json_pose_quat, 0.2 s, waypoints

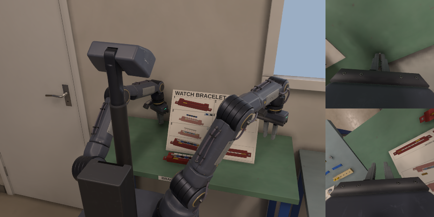R 383 -473 180, 0 0 -100, 41 91 0, 23. L 648 88 19, 9 -6 -99, 56 83 0, 5. Base. Camera -766 -379 887, 84 27 -47, 29 -96 -3
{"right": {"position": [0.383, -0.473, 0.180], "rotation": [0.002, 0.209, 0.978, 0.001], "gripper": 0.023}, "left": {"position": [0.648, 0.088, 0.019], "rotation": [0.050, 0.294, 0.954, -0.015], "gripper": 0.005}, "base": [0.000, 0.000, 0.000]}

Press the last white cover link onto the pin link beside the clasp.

{"right": {"rotation": [0.003, 0.203, 0.979, 0.000]}, "left": {"position": [0.635, 0.081, 0.023], "rotation": [0.051, 0.294, 0.954, -0.016], "gripper": 0.000}}
